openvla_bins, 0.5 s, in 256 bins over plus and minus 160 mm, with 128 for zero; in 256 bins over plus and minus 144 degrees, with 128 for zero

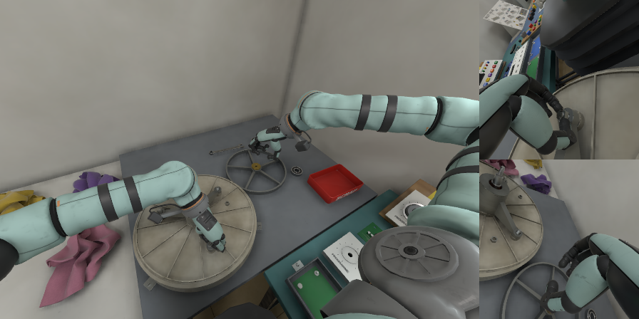R 71 -7 556, -5 73 68, -90 -32 29, 13, tips 14 22 91, 14 57 91, 5 37 62. L -71 221 481, -4 74 68, -83 -41 39, 5, tips 15 -25 91, 15 -49 92, 6 -36 62. Base. Head -30 38. Camera 560, 4 -73 -68

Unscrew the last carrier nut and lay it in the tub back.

128 128 128 128 128 128 41 128 128 128 128 128 128 128 128 128 125 128 129 130 97 100 0 129 119 125 130 133 124 128 128 125 128 128 128 128 128
